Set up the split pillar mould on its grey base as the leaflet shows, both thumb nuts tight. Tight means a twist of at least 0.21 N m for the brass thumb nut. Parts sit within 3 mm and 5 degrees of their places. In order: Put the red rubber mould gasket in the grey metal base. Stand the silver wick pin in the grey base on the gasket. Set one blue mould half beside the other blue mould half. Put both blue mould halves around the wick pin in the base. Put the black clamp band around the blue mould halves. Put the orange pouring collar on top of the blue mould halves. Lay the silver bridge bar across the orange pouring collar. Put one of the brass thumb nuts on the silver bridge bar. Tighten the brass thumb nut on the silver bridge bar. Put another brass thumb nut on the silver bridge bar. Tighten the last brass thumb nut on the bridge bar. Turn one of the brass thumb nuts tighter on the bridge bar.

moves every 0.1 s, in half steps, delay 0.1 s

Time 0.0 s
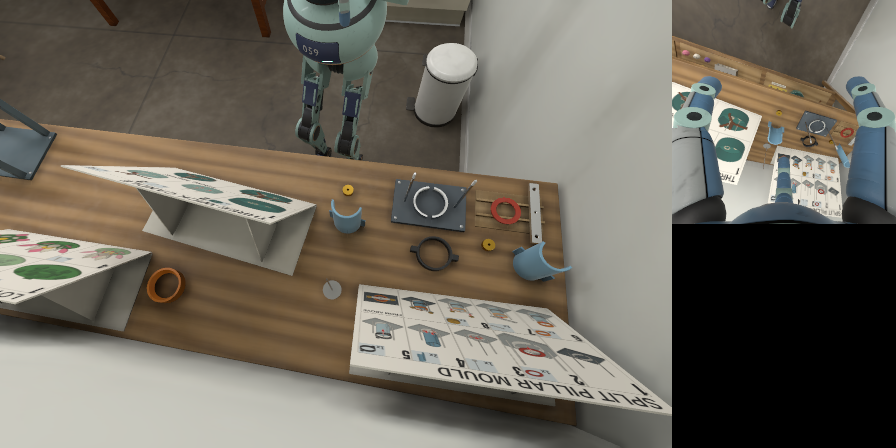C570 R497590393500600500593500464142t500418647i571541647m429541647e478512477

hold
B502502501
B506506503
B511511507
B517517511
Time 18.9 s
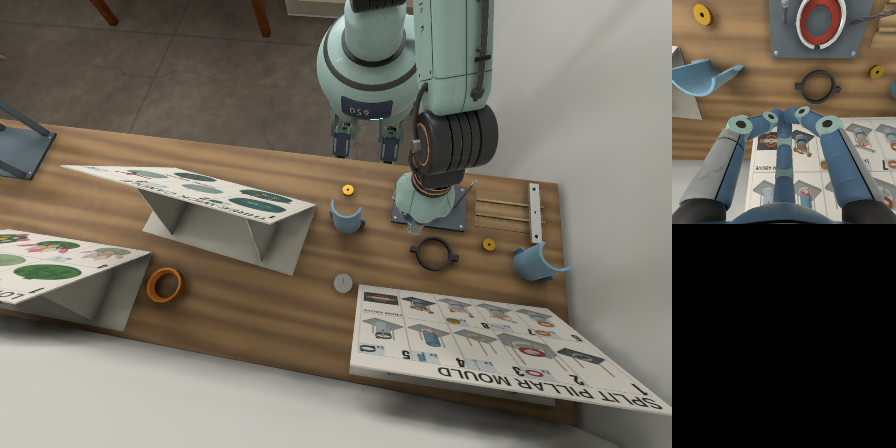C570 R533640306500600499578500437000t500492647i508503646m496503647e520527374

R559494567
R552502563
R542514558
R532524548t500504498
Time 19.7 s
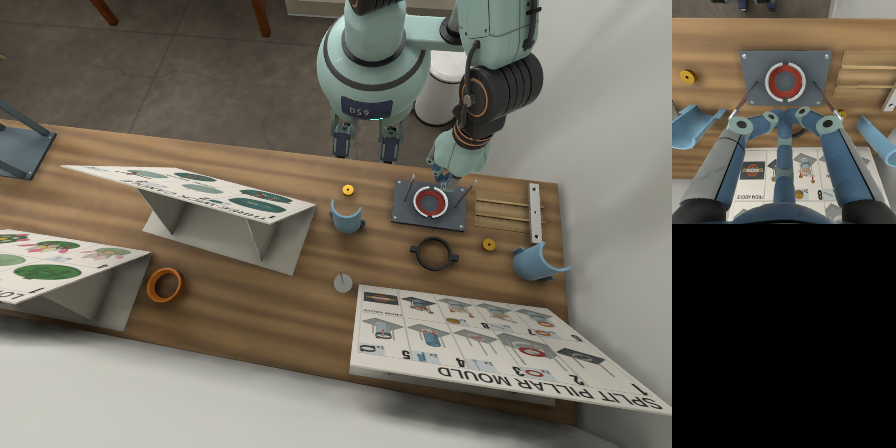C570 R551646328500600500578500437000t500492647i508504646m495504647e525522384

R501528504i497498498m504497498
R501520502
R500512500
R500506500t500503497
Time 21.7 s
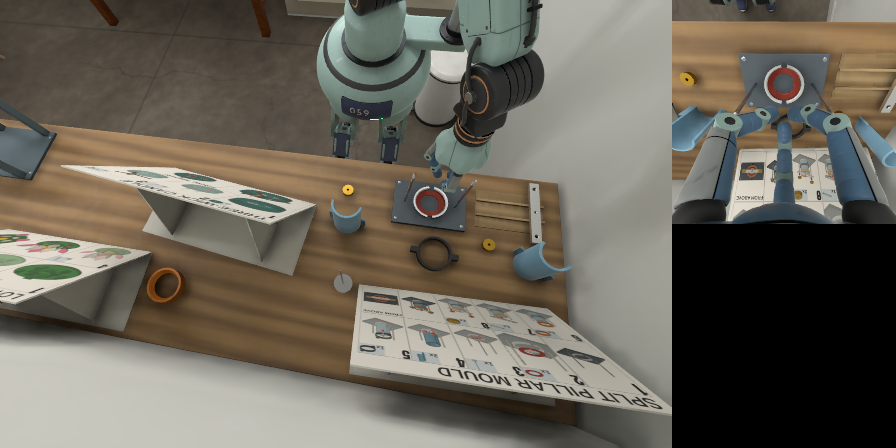C570 R551643328500600500578500437018t500482646i515508646m487508646e525520386

R450440455t500499500
R435460441m499500500
R426474433t500501500
R423482430
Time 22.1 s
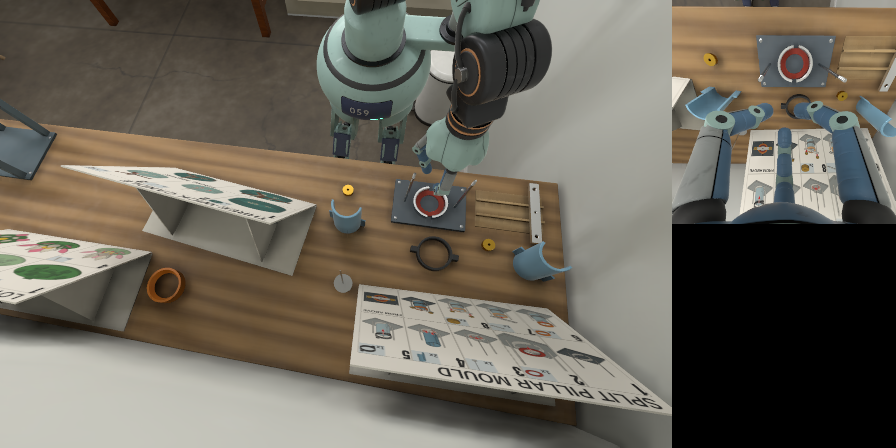C570 R541629319500600500578500437029t500477647i519511647m481512647e520519389

R423488430m500499500
R423492430
R423498430
R423504430
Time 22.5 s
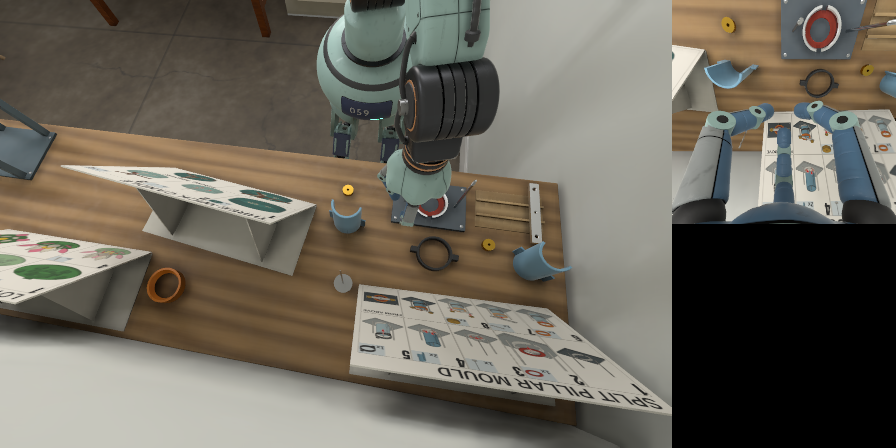C570 R524626304500600500578500437028t500478646i519511647m481511647e517523381

R423510430
R424514432
R427520435
R432528440
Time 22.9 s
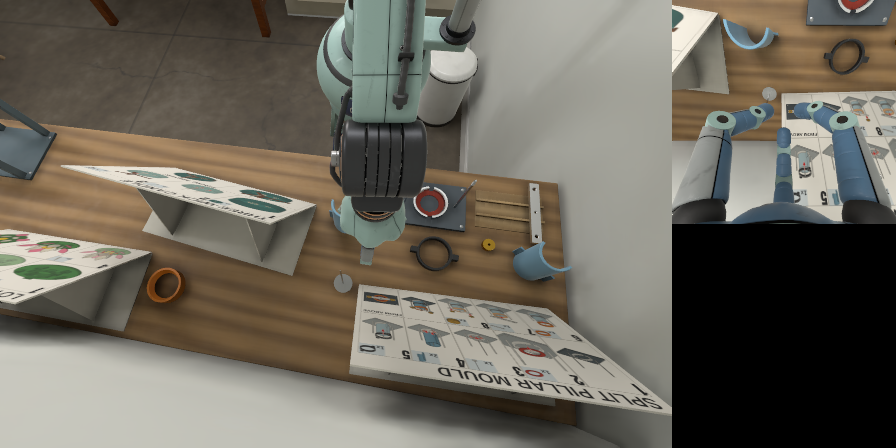C570 R508628289500600501578500437028t500478646i520511647m481511647e512531368

R449534451
R473538475
R491530492
R500516500
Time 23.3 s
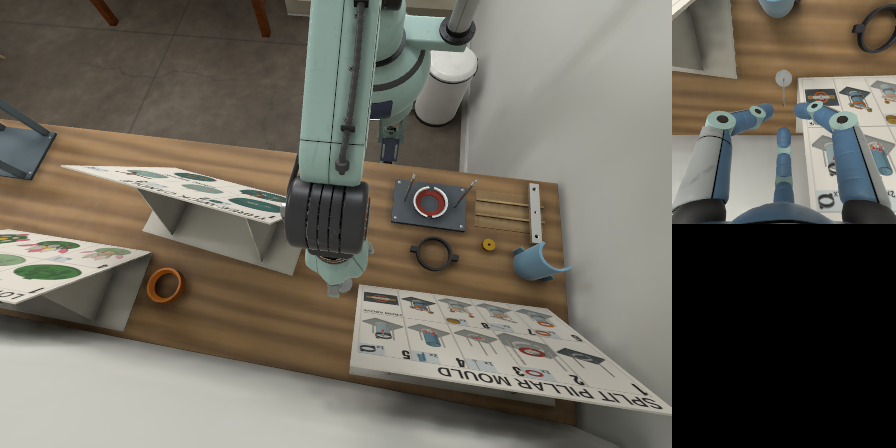C570 R497635279500600500578500437028t500478646i520511647m481511647e507540359

hold
hold
hold
hold
R499514498
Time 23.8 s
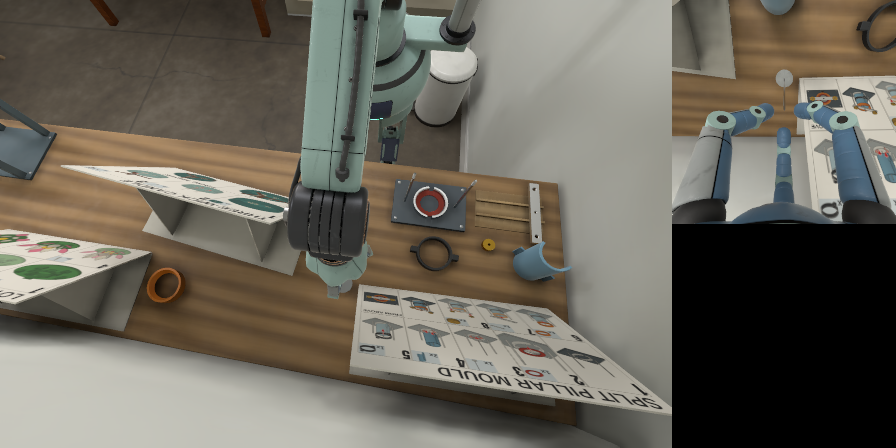C570 R497637279500600500578500437028t500478646i520511647m481511647e507540358

R499532498
R499550498
R499564498
R500568500
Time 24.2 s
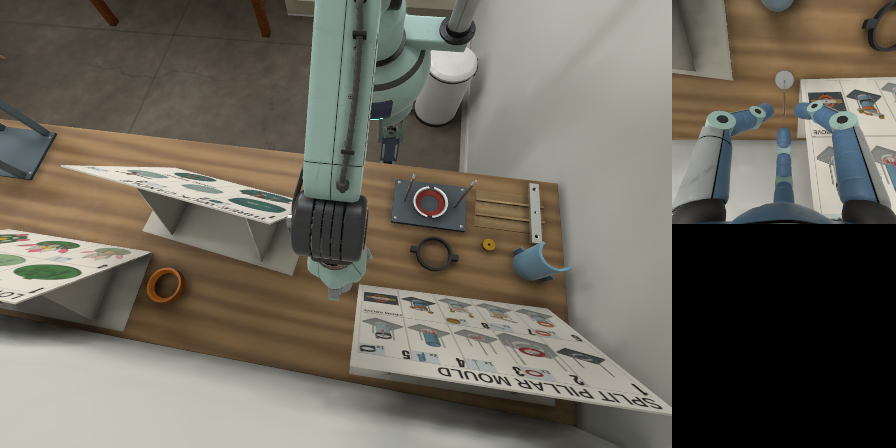C570 R496643278500600500578500437028t500478646i520511647m481511647e506542356

R500562500
R500546500
R500530500
R500514500
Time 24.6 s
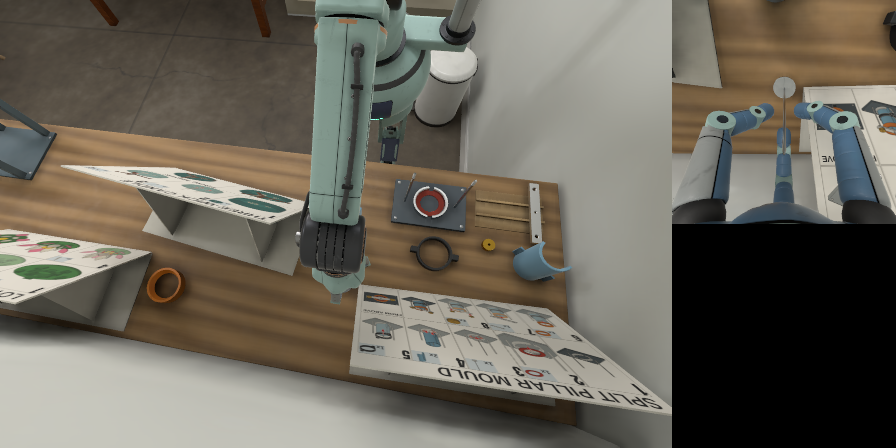C570 R496656278500600500578500437028t500478646i520511647m481511647e506548352

hold
hold
R500500500t500505500i495498500m505497500
hold
Rt500505500i495497500m505497500
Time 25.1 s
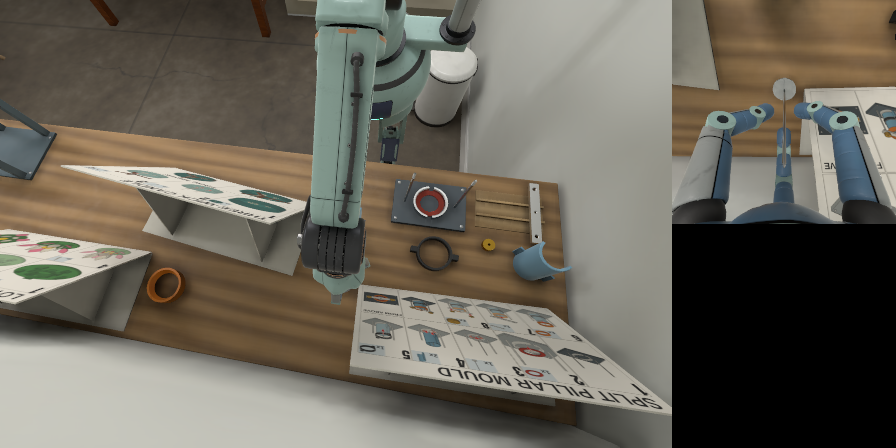C570 R496658278500600500578500437027t500479646i519511647m481511647e506548351

Rt500505500i495497499m506497499
Rt500505500i495497499m505497499
Rt500505500i495497500m505497500
Rt500505500i496498500m504498500
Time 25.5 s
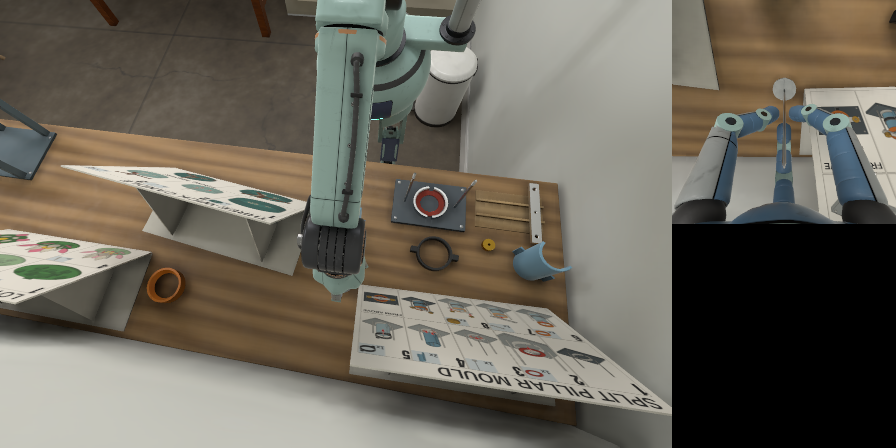C570 R496658278500600500578500437012t500486647i513507646m488507647e506548351

Rt500505500i496498500m504498500
Rt500505500i496497500m505497500
Rt500505500i496498500m505497500
Rt500501499i498499499m502499499
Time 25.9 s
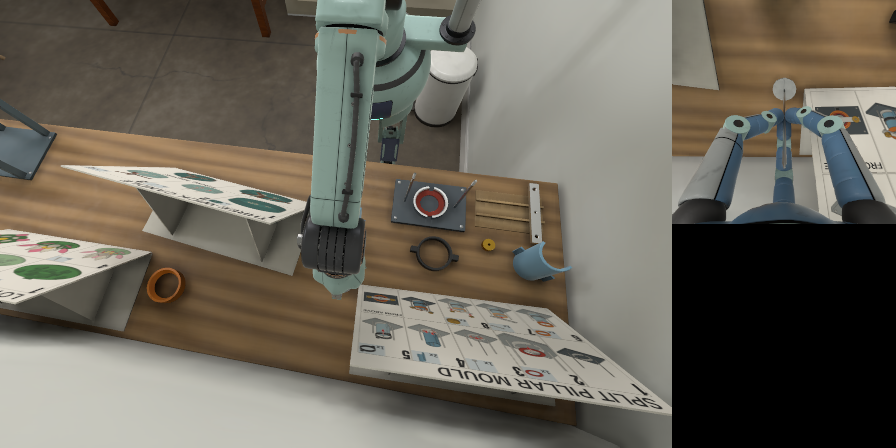C570 R496658278500600500578500437002t500491647i508505647m493504647e506548351

Rt500503498i496497497m503498497
hold
hold
hold
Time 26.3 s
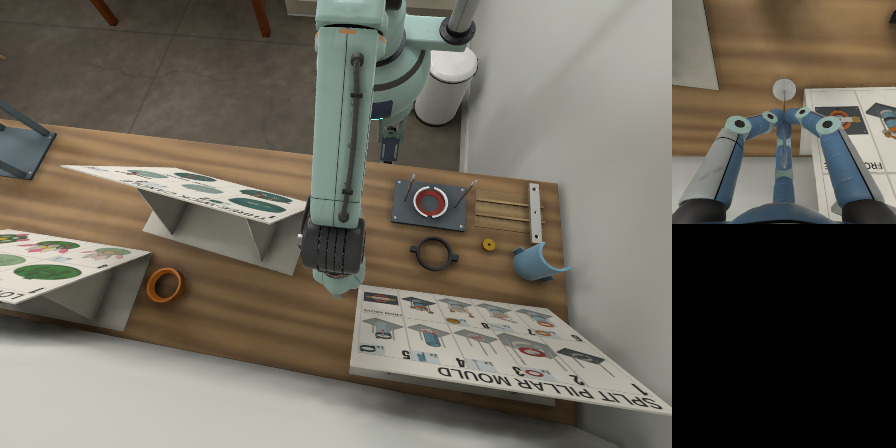C570 R496658278500600500578500437000t500492647i508505647m494503646e506548351

R501498502
R503496501
R505490503
R508486504
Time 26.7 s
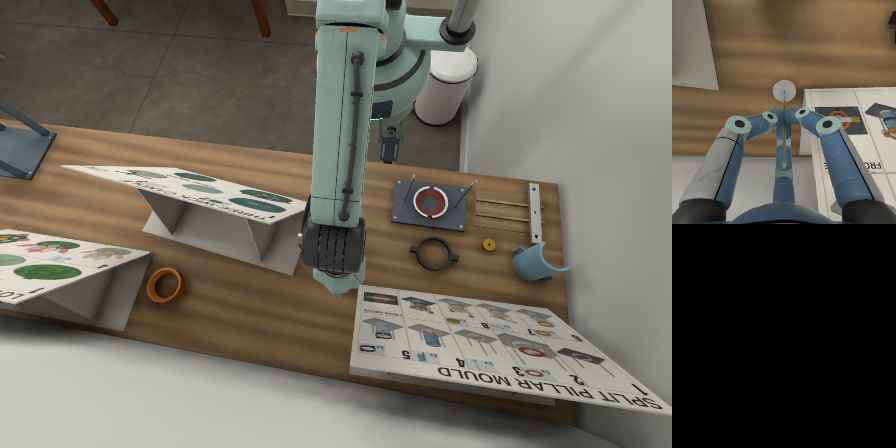C570 R497657278500600500578500437000t500492647i508505646m494503646e506548351

R514478510
R522472516
R535466524t500503498m502499499
R548464531
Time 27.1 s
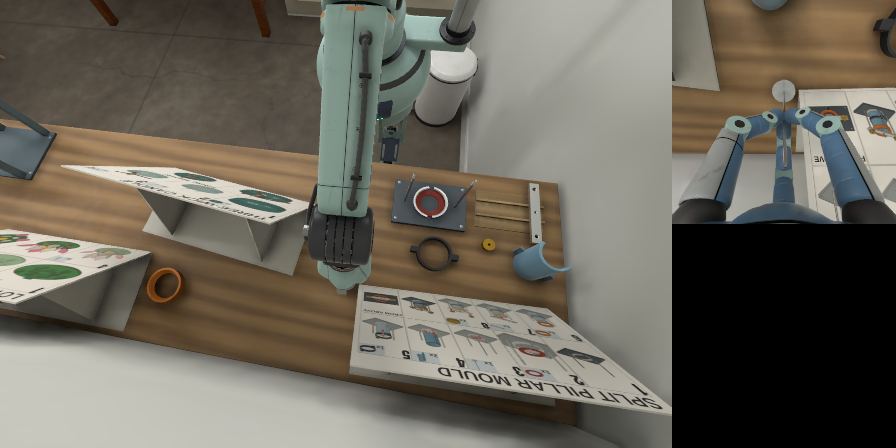C570 R500653280500600500578500437000t500492647i508505646m494503646e508544354

R561462539
R569466545
R579470550
R585474555t500504498i496496497m503499498
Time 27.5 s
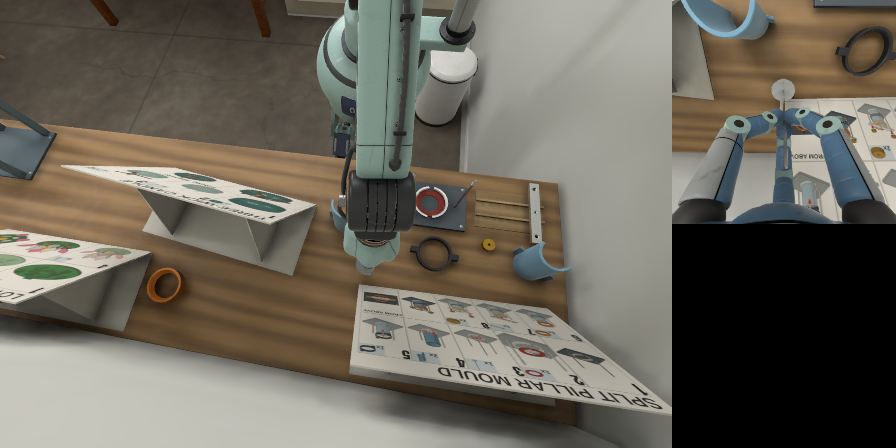C570 R512645289499600499578500437000t500492646i507505646m494503646e513536363

R586478558i495496497
R583482563
R578486567
R573490569501500497500
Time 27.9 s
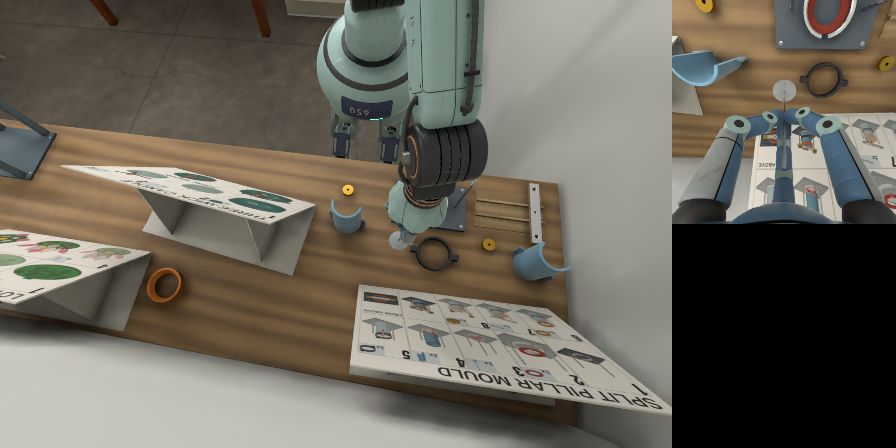C570 R530640302499600499578500437000t500492646i507504646m494504646e520528373

R565494571
R556500568
R544510564
R534520554
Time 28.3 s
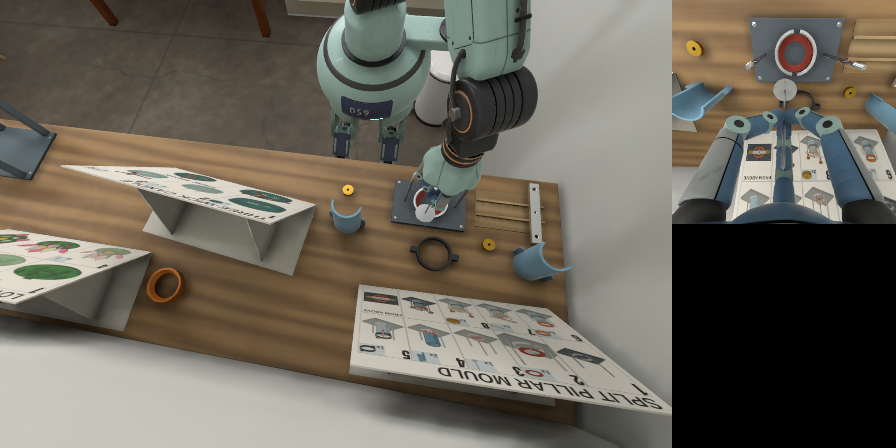C570 R545639317500600499578500437000t500492646i507504646m494504646e523522382

R524530541
R516536531
R510536518
R506534511
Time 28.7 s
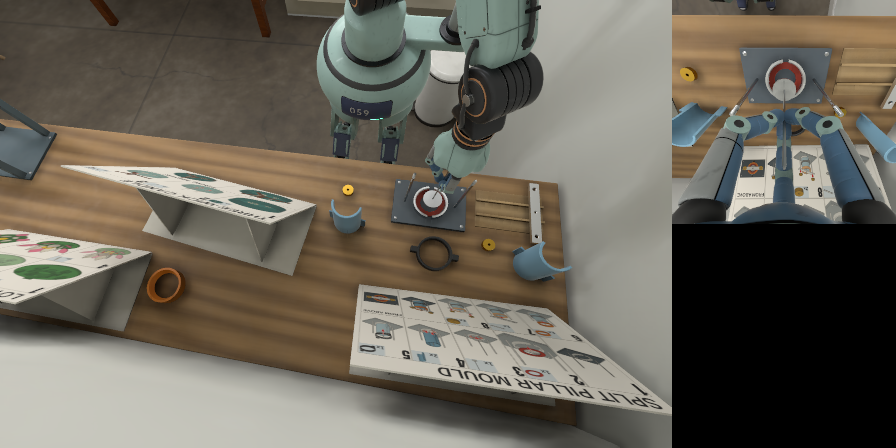C570 R550645327500600500578500437000t500492646i507504646m494504646e525522384

R502528506
R501520502
R499512498
R500506500
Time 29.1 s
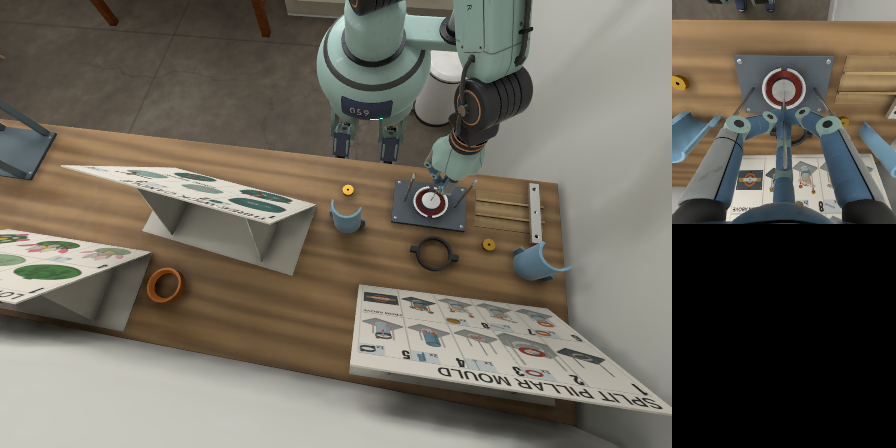C570 R551651328500600500578500437000t500492646i507504646m494504646e527523381

R500502500
hold
hold
hold
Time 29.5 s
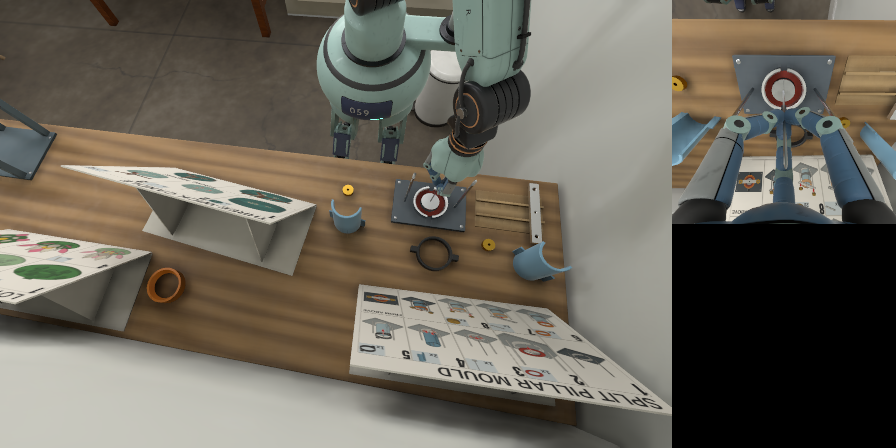C570 R551652328500600500578500437000t500492646i507504646m494504646e527524380

hold
R500500500
R500502500
hold
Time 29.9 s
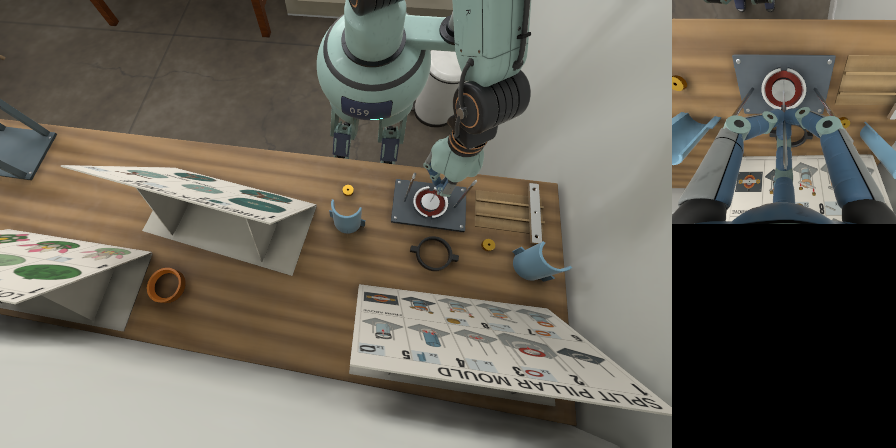C570 R551652328500600500578500437000t500492646i507504646m494504646e527524380

R499502498
hold
R502502499
R502504499
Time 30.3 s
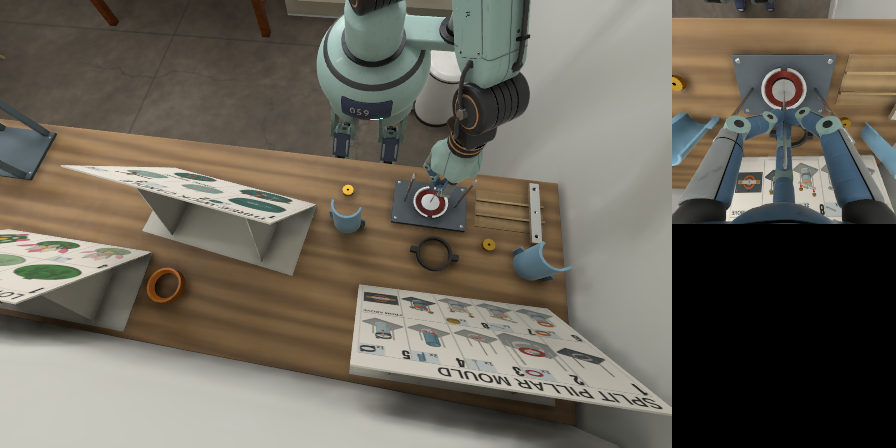C570 R551653328500600500578500437000t500492646i507504646m494504646e527524380

R500506500
R500506500
R500506500i495495496m503498499
R500506500
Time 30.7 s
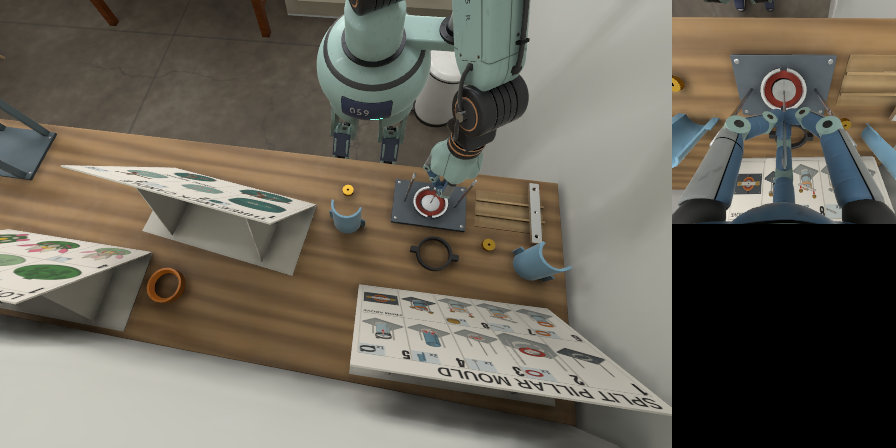C570 R551654328500600500578500437000t500492646i507504646m494504646e527525379

R500506500
R500504500
hold
R500502500
hold
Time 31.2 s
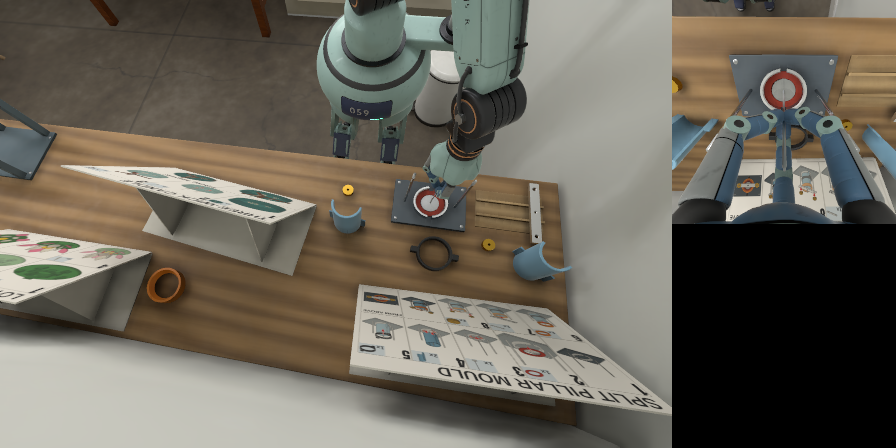C570 R551655328500600500578500437000t500492646i507504645m494503646e528525378

R500502500
Rt500502499i498498499m501499499
Rt500501500i500500501m501500500
Rt500498500i502501500m498501500
Rt500496500i504502500m496502500
Rt500489500i509505500m489506500
Rt500489500i509505500m490506500
Rt500493500i506504500
hold
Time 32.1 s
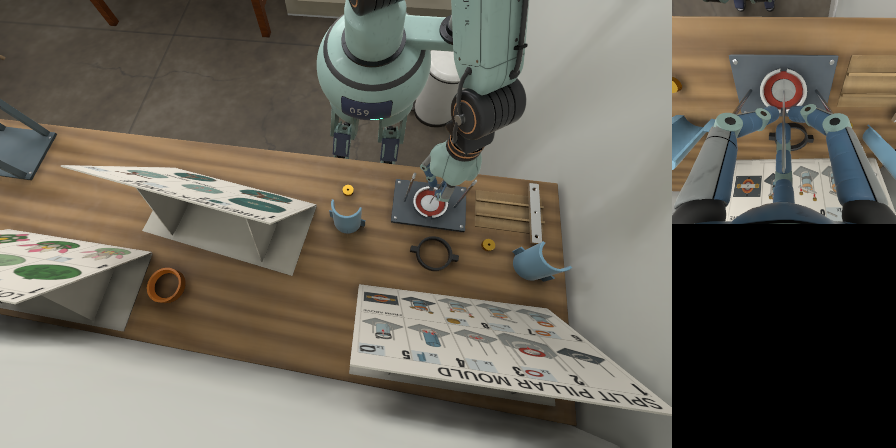C570 R551655328500600500578500437017t500483646i514508646m486508646e528525378

hold
hold
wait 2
R500482500t500498500i502501500m499501500
R500460500
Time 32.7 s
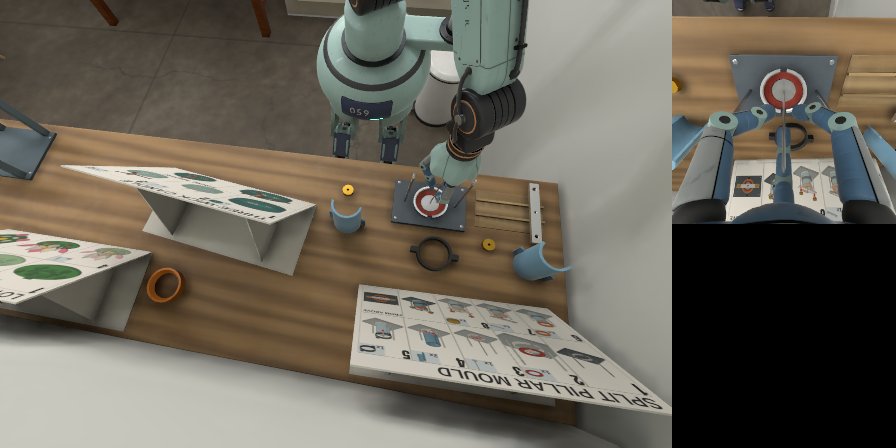C570 R551655328500600500578500437024t500480646i517510646m482510646e528525378

R500432500
R502414499
R518416484501496502500
R540432462501492502500
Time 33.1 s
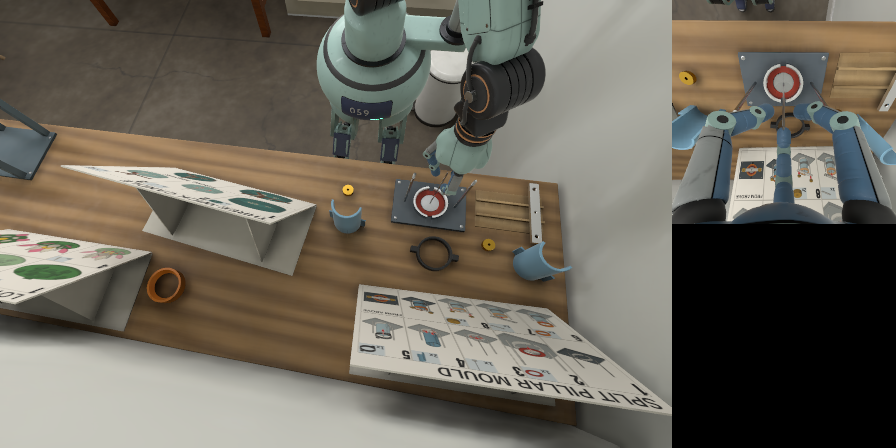C570 R551642328500600500578499437027t500478646i519511646m481511646e524520387

R561460441502490499500
R573486426502488499500
R580500422500486500500
R580504422500486500500
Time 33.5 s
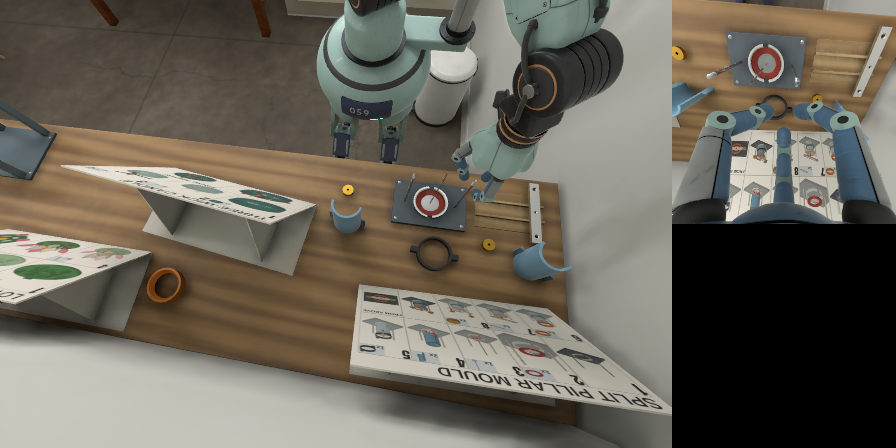C570 R563632316500600500582500443027t500478646i519511646m481511646e529523382

R578508422499486498500
R578516422497486499500
R577526425497486499500
R575534425499484498500
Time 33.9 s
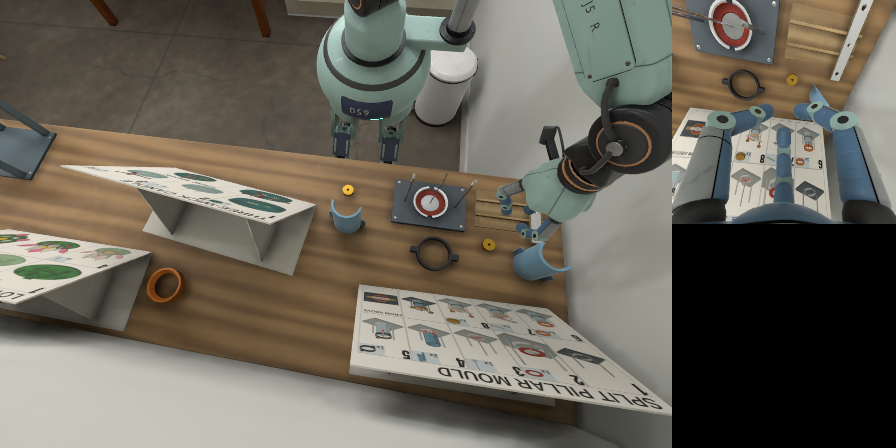C570 R580633300500600501588501452027t500478646i519511646m481511646e540535368

R575534432499486498500
R570530442497488499500
R547534462
R520536483
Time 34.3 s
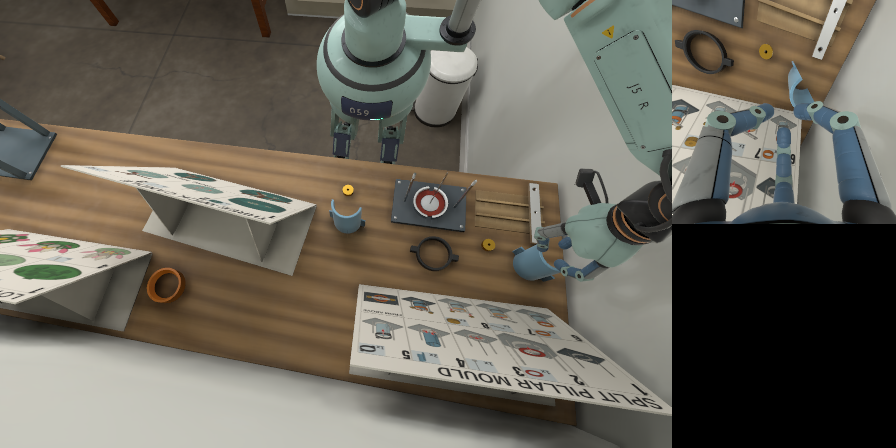C570 R596640285500600501592501461027t500478646i519511646m481511646e552554355

R503524495
hold
R500502500500498500500
hold
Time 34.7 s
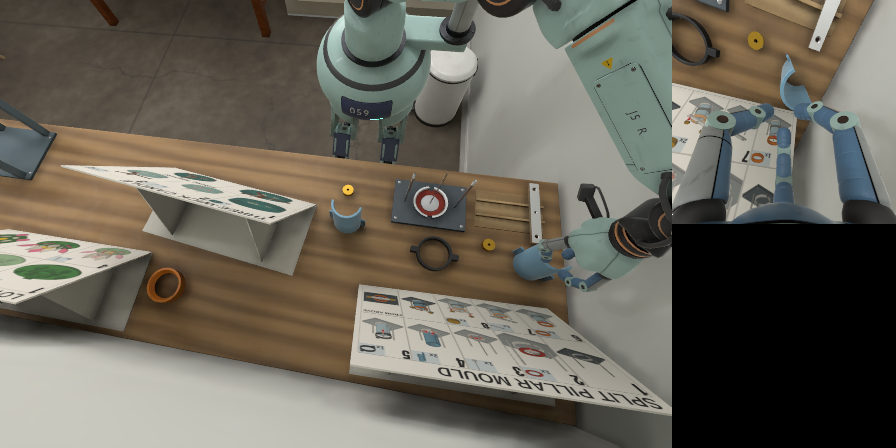C570 R599645283500600500592500462027t500478646i519511646m481511646e554558353

hold
hold
R499512503
R497526505498498501500
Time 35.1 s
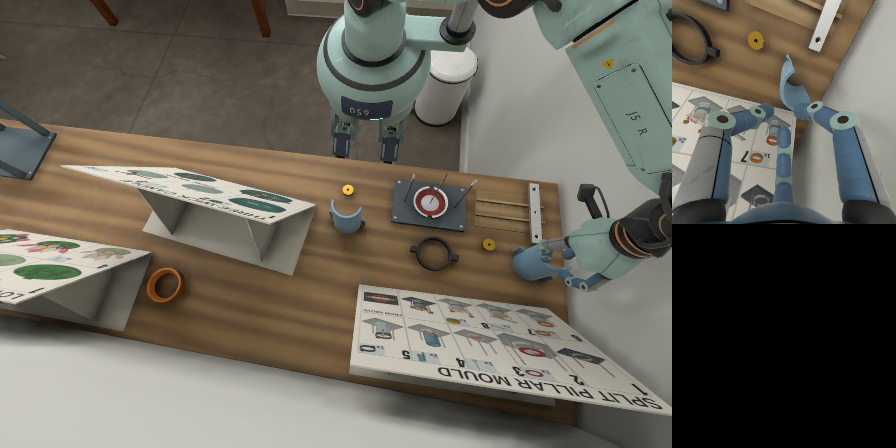C570 R599645283500600500593500463027t500478646i519511646m481511646e554558353

R497538505
R499544503
R500540500
R500528500
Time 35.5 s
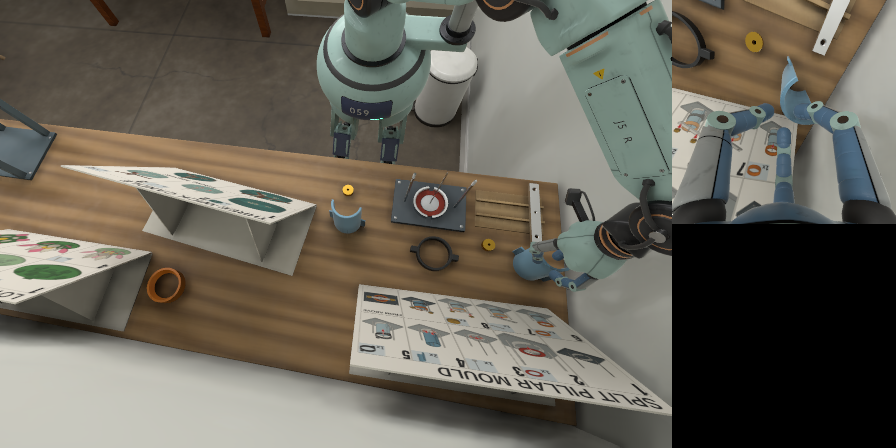C570 R599653284500600500593500464027t500478646i519511646m481511646e554560353

R500514500
hold
hold
Rt500504500i497498500m504498500
hold
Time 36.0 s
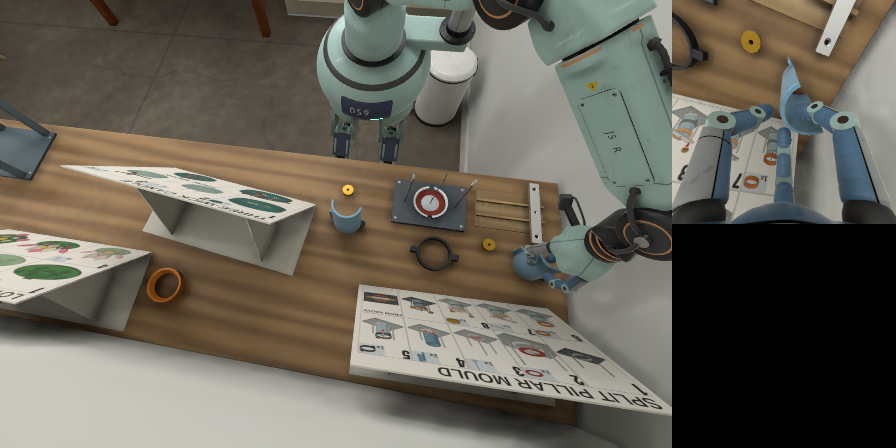C570 R599656284500600500593500464027t500478646i519511646m481511646e555561352

Rt500504500
Rt500504500i497498500m504498500
Rt500504500i497498500m504498500
Rt500504500i497498500m504498500
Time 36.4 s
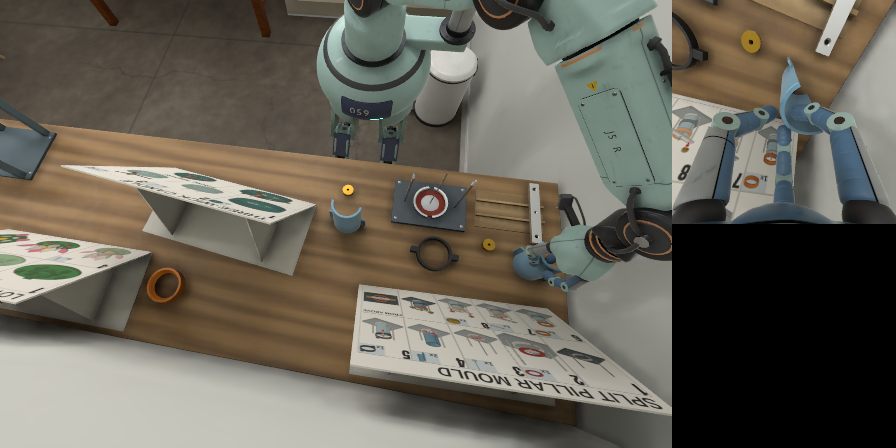C570 R599656284500600500593500464019t500483646i516509646m485509646e555561352

Rt500504500i497498500m504498500
Rt500504500i497498500m504497500
Rt500504500i496498500m504497500
Rt500504500m504497500
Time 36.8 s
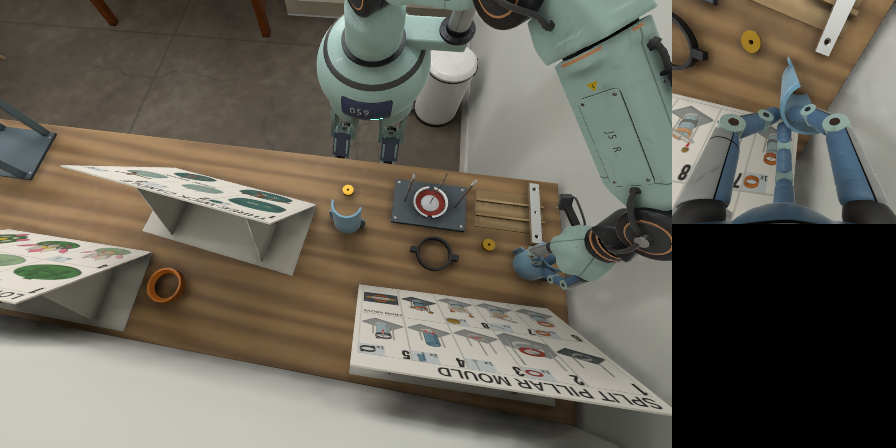C570 R599656284500600500593500464010t500488646i512507646m490506647e555561352

Rt500505500i496498500m505497500
Rt500502499i497499499m504499498
Rt500505496i492495495m508496494
Rt500509494i487492491m513494491
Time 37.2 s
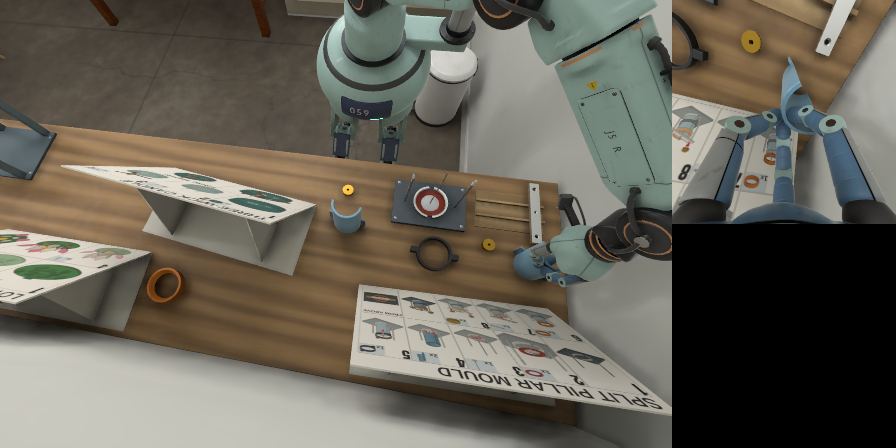C570 R599656284500600500593500464004t500491647i511506647m492504648e555561352

R500498500i487492491
R498484501t500505497i491495495m508497496
R494468502499504498500
R480460509499516498500
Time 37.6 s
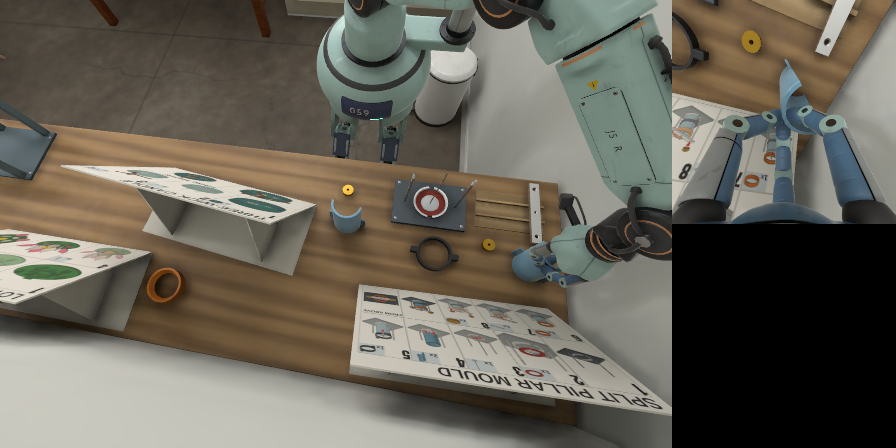C570 R598655284500600500593500464002t500492645i510505646m493503646e555561352

R465460515502528499500m508498496
R456466519502534499500
R454474519502536499500t500507496i489493493m510497494
R452476520500538500500t500508496i488493492m511496493
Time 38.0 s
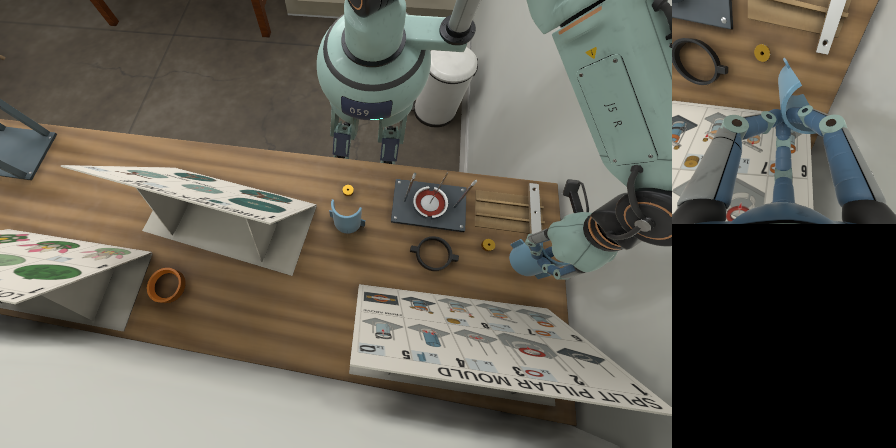C570 R592647286501600500585499448002t500491645i510505646m493503646e550552356

R452476522500536500500i487492492m512496493
R452476522502536499500
R452476522501538497500
R454476521501536497500
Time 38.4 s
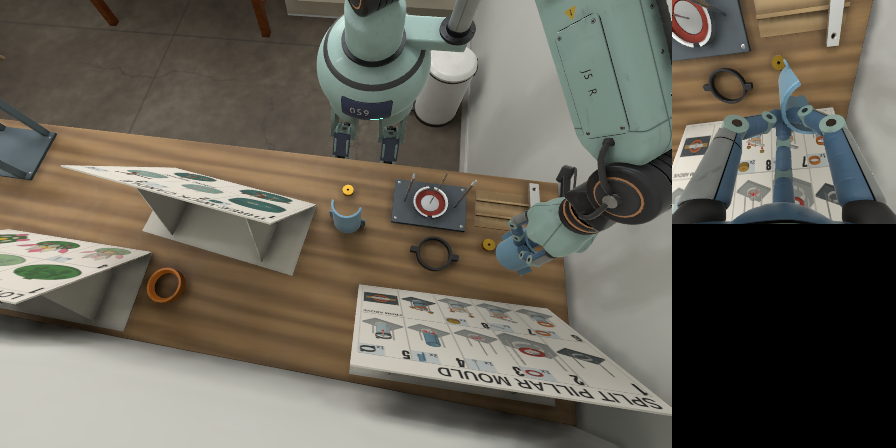C570 R581642291501600500567499426002t500492645i510505646m494503645e543543361

R452476522500536500500
R452476522500538500500
R452476522502536499500
R453476524502536499500
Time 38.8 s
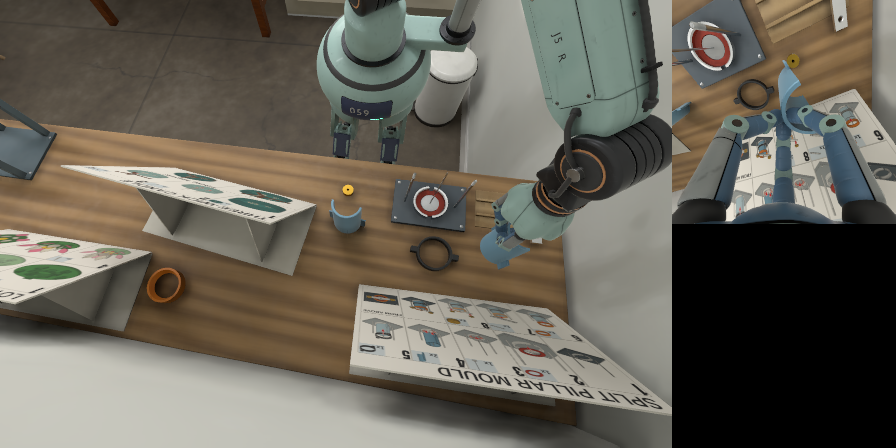C570 R571637295502600499544498410002t500492645i510505646m494503645e536535366

R455478523500538500500
R455478523500538500500
R453478524500536500500
R453478524499536498500
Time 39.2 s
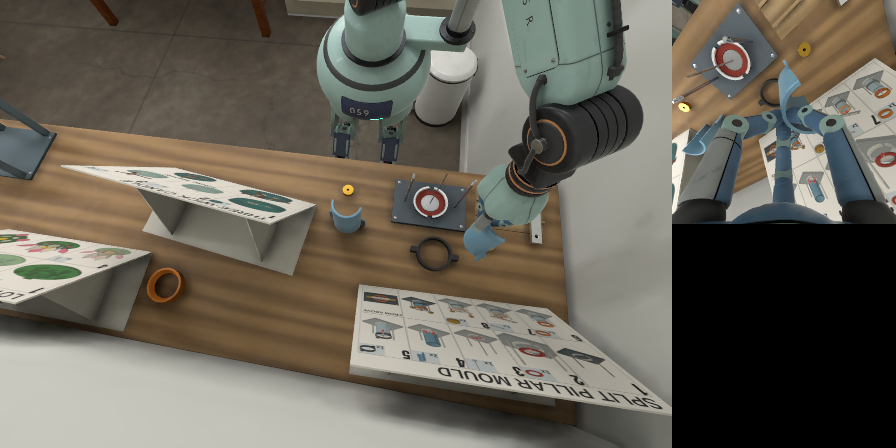C570 R561632300503600498517498402002t500492645i510505646m494503645e530529373

R454478525499536498500
R454478525500538500500
R454478525500538500500
R453482524500536500500i487491491m511497494
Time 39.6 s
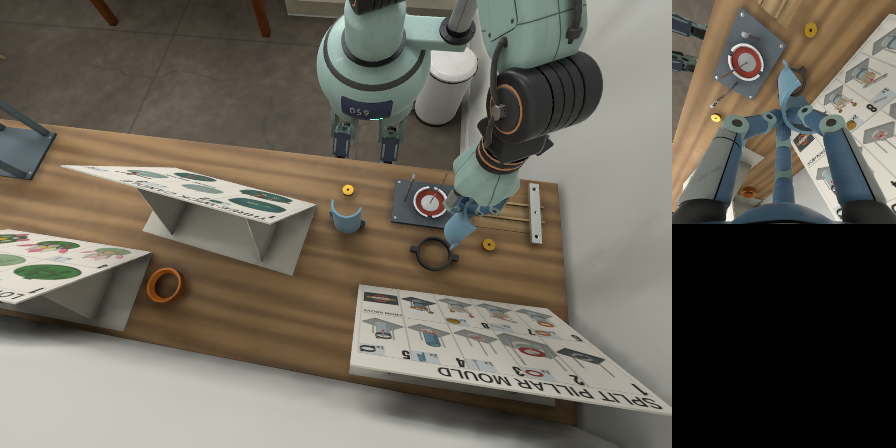C570 R551627306504600497489497401002t500492645i510505646m494503645e524523381

R454482525500536500500
R452482526500536500500
R452484526500536500500
R452486526500538500500
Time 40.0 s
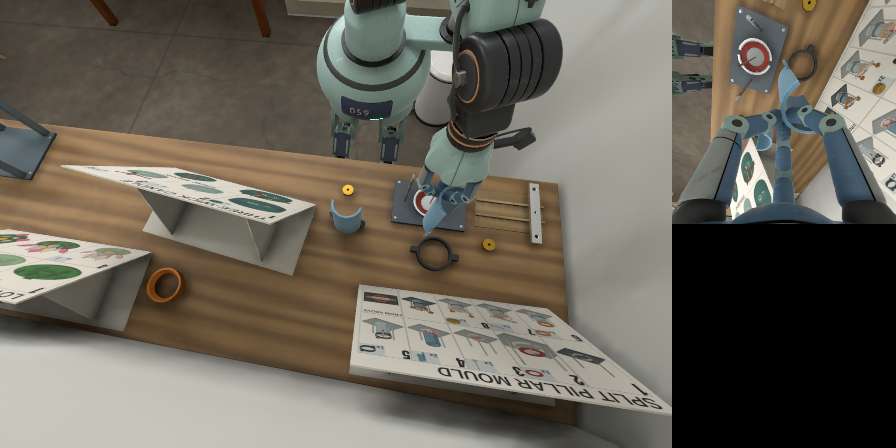C570 R540623311503600495462497407002t500492645i510505646m494503645e520519388

R452488526500538500500
R452490526500536500500
R452494526500536500500
R452496526498536501500
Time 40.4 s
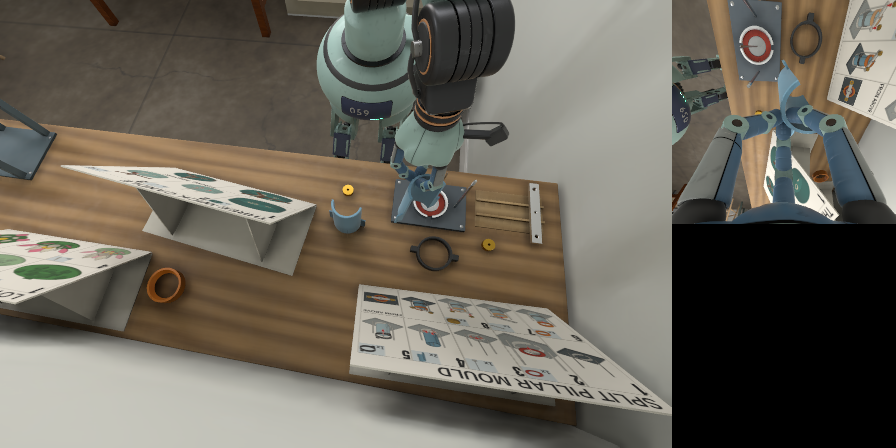C570 R530621317502600494438497422002t500492645i510505646m494503645e516516396

R450498527498538501500
R450500527498538501500
R450504527500538500500
R452510526501536502500
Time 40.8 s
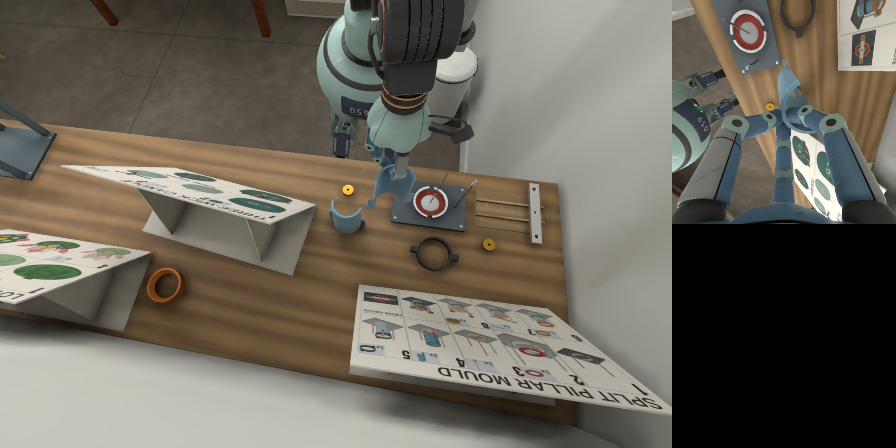C570 R519620322501600492418496442002t500492645i510505646m494503645e514514403

R453514524499536503500t501508496i486492491m511498495
R455516523498534501500
R459514522500532500500
R469510516501526502500
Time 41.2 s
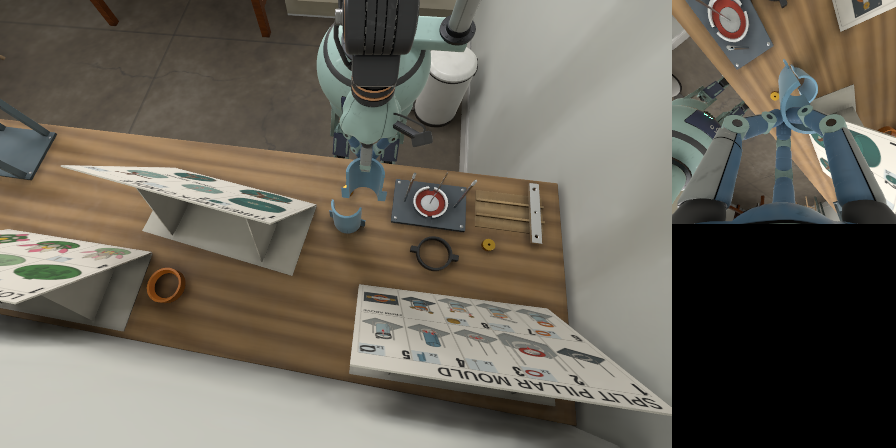C570 R508623327499600492406496466002t500492645i510505646m494503646e514514406

R480508511501518502500
R489504506
hold
R500500500
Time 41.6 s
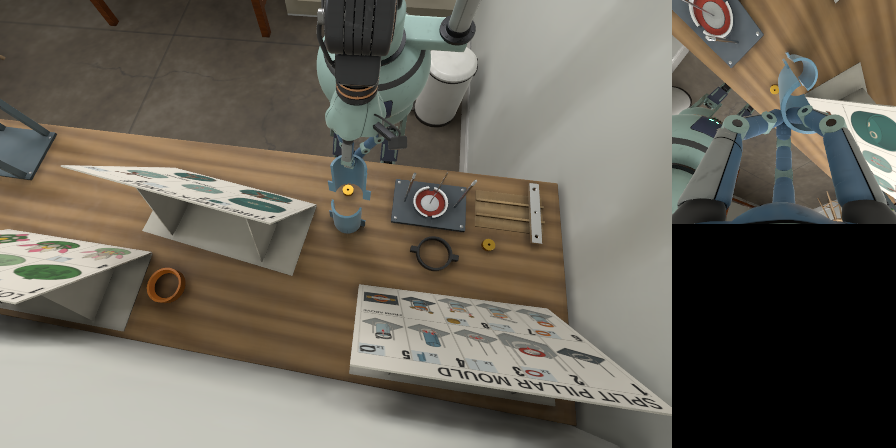C570 R503625330497600492402496480002t500492645i510505646m494503646e513514406

hold
hold
hold
R500514500500502500500t501507497i486491491
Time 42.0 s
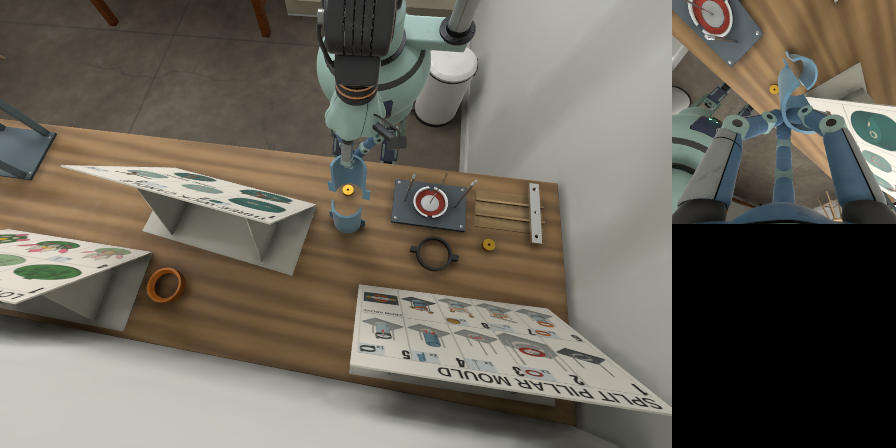C570 R503625330497600492402495479002t500492645i510505646m494503646e513514406

R501530497501504502500
R501552497501504502500
R499570498500502500500
R500584500
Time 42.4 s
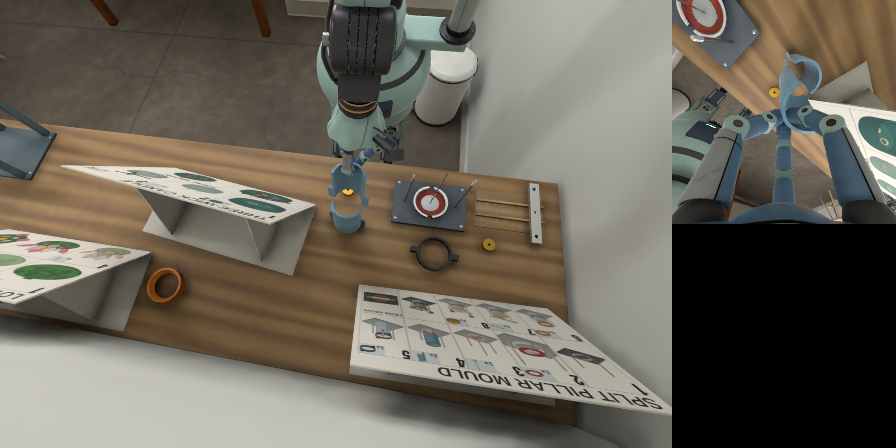C570 R503634330496600493402495482002t500492646i510505646m494503646e513515402

R500586500
R500578500
R499560498
R499540496
